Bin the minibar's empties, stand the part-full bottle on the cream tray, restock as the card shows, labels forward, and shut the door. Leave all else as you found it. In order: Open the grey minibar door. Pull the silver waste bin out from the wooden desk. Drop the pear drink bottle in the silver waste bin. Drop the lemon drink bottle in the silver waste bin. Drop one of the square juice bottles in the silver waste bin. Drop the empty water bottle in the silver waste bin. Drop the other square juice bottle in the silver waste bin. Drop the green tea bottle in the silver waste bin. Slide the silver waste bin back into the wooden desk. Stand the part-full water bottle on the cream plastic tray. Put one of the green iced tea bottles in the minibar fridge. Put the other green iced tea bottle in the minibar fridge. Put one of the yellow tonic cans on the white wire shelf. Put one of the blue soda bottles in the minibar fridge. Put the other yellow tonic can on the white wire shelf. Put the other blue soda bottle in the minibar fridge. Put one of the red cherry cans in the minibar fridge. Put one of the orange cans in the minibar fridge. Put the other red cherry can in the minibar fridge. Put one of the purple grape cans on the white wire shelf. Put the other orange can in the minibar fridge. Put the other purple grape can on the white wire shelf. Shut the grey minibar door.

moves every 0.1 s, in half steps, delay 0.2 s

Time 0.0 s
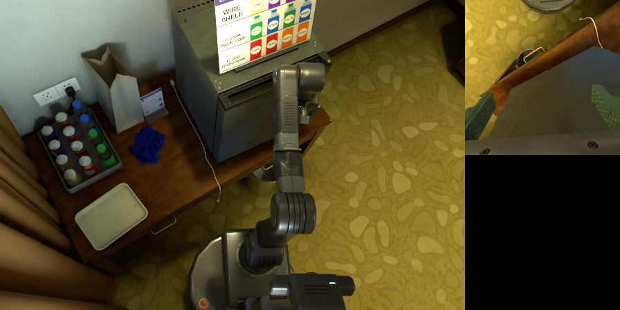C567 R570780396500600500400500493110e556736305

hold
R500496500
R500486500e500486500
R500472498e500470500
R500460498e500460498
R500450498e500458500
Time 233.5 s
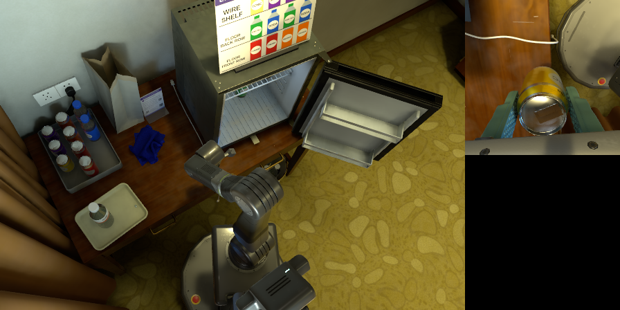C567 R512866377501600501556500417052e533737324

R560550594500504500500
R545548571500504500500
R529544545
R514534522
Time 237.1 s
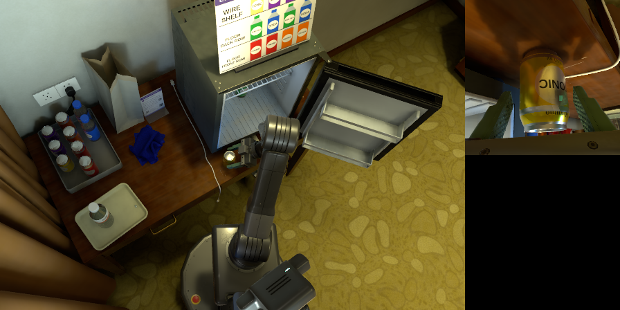C567 R527885401422562509489500401068e562759373

R492492504511530540500
R496496502509520526500
R497498498505510513500
R497498498
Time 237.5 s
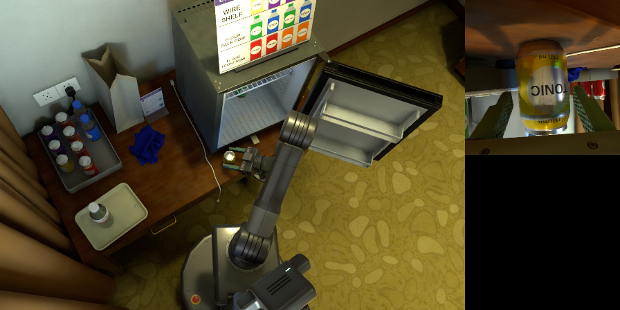C567 R525883402412533534464500407068e575770381

hold
R498498499500500500500
R500500497500500500478
hold
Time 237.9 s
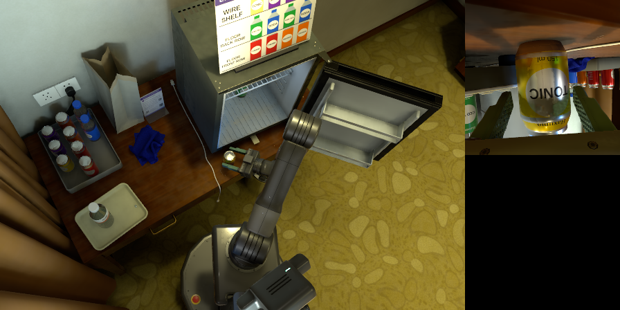C567 R525883402412529537461500408068e576772382

hold
R498498499
R498498499
hold
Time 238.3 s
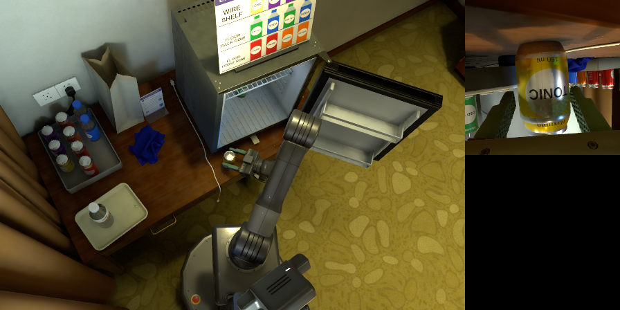C567 R525883402412529537461500408052e576772382

R500498497500500500494
hold
hold
hold
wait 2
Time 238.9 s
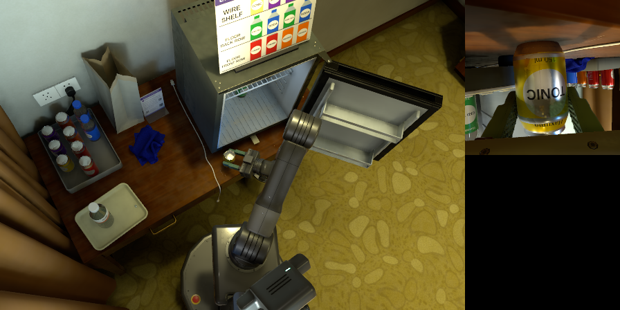C567 R525883402412529537461500408052e576772382

hold
hold
R498498499
R497498498
R495498497
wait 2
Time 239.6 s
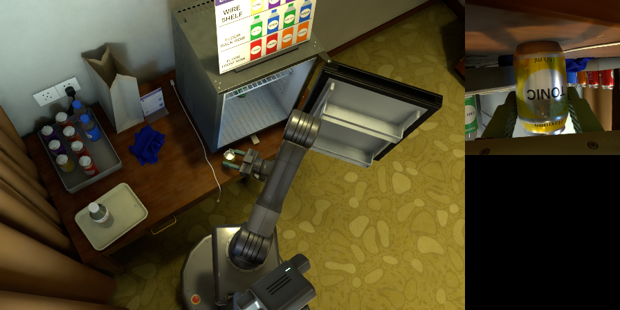C567 R525883402412529537461500408052e576772382

hold
R501470498
R502440497500502500500
R509418491500512500500
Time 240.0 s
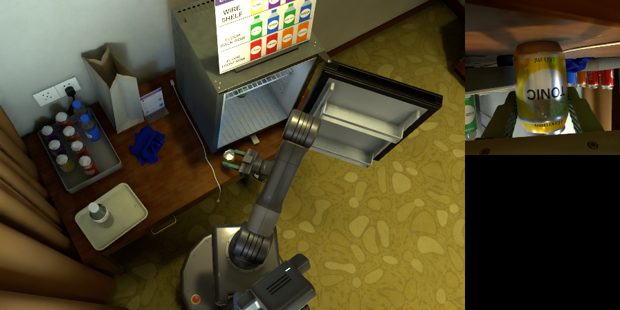C567 R525881402412529537461500408052e575769380

R515404489500524500500
R520388489502532501500
R522376493502536501500
R520370507502532501500
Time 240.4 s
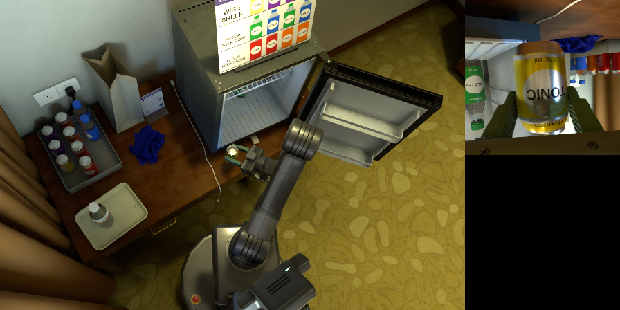C567 R528861401419529550447500415052e569750357

R513368519500526500500
R508368533500518500500
R503368541502514501500
R502374546502510501500
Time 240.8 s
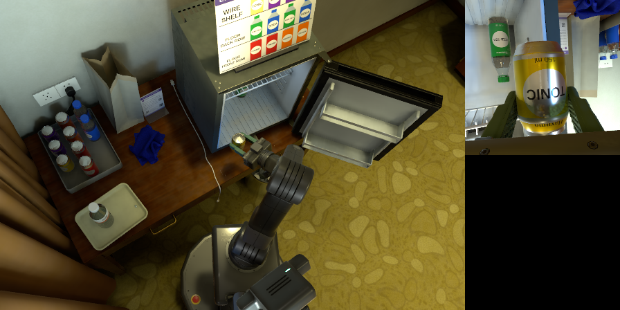C567 R531833404430530565432500427052e551736319

R502384543500508500500
R502410536499508502500
R500438524
R501468513502502501500
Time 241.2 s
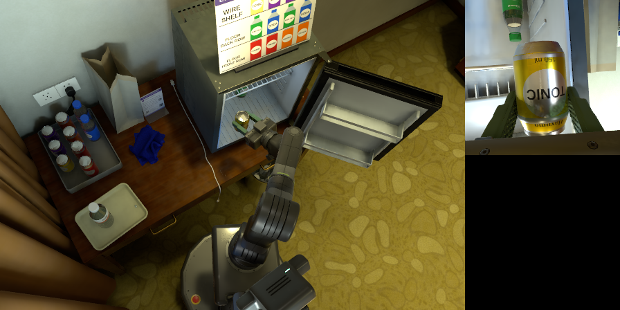C567 R531808413435530570427500432052e544735301

R502488504
R500498500
hold
hold
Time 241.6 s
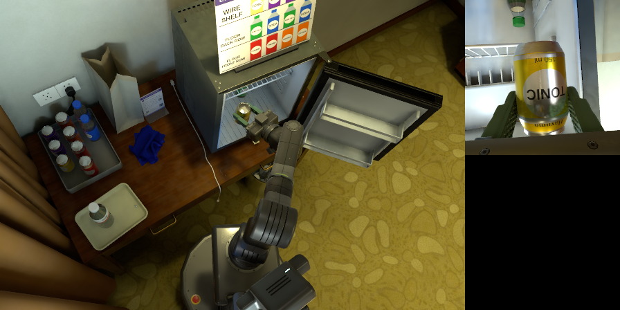C567 R531804415435529571426500433052e544735299

hold
R502502501
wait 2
R500500500
hold
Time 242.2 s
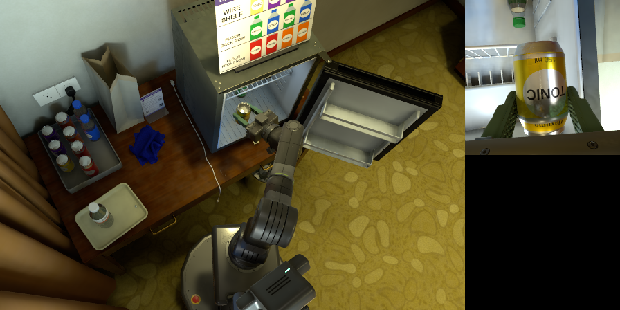C567 R532805415435529571426500432052e544735300

hold
R489500519
R477500543
R465500566
R459500579
R457502585
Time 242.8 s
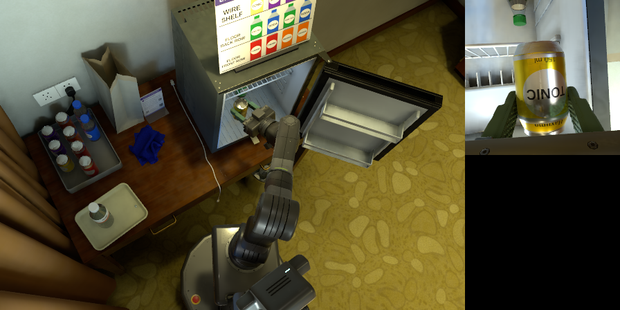C567 R527805424435529571426500432052e546735306

R455500584
R457500575
R460502563
R469502544
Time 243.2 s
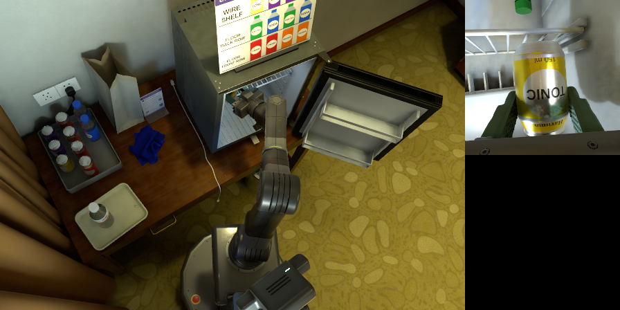C567 R518806441435529570426500432052e547736322

R478504528
R489508512
R495510504
R498506499
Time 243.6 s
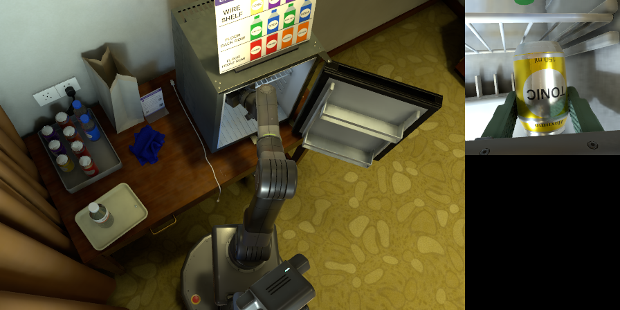C567 R513807449435529571426500432052e546737329

hold
hold
hold
hold
hold
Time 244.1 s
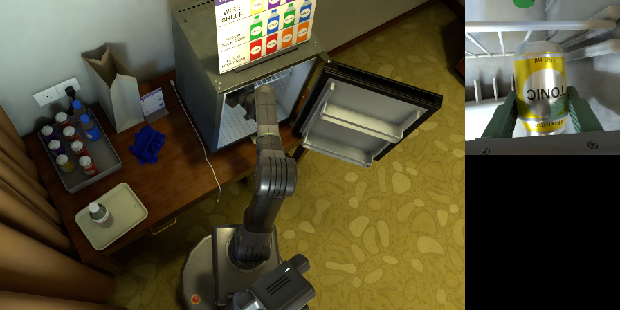C567 R512808449435529571426500432052e546737330

R501496496
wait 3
R501500498500500500514
hold
hold
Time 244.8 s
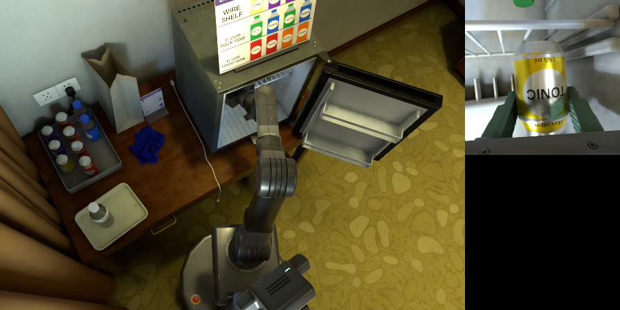C567 R513808449435529571426500433052e546737329

hold
hold
hold
hold
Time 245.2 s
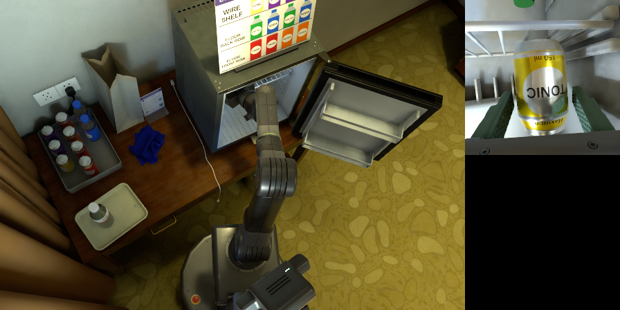C567 R513808449435529571426500433066e546737329

R518498478
R540496457
R560496440
R571498430
R579500424
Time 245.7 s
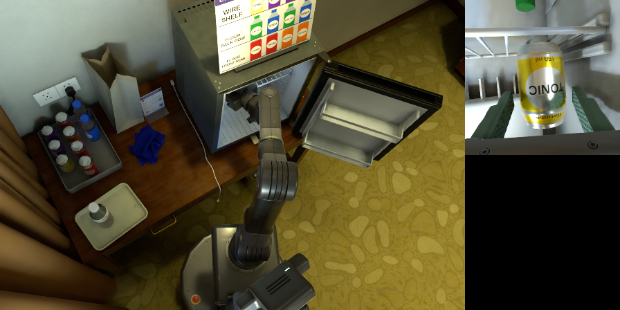C567 R518808443435529571426500433066e548736323

R580502419498500499500
R560508415495494494500
R529518410488486486500
R479534405477476474500
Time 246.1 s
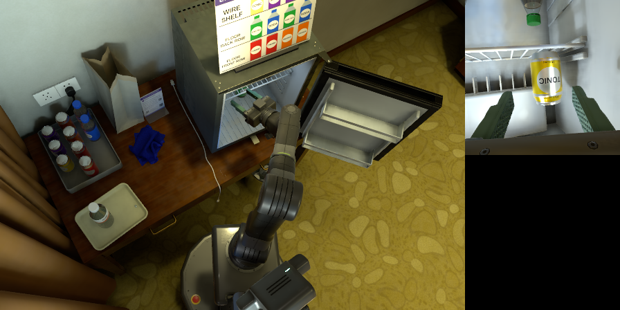C567 R535808426435530570426500432066e547735311

R440548398468468462500
R414554400467464457500
R406552411470468459500
R400542434477478464500
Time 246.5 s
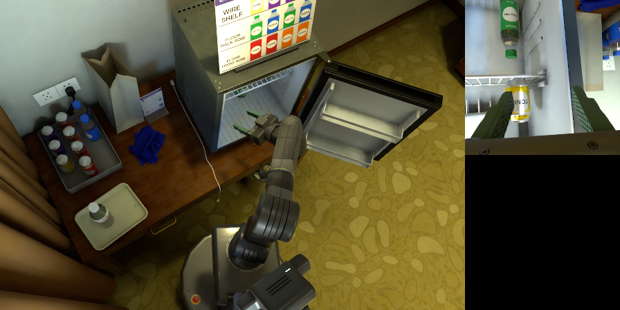C567 R529816405433555550441501419066e544735297

R395534455482488470500
R385528475486498478500
R380522493490508483500
R375516507494516488500
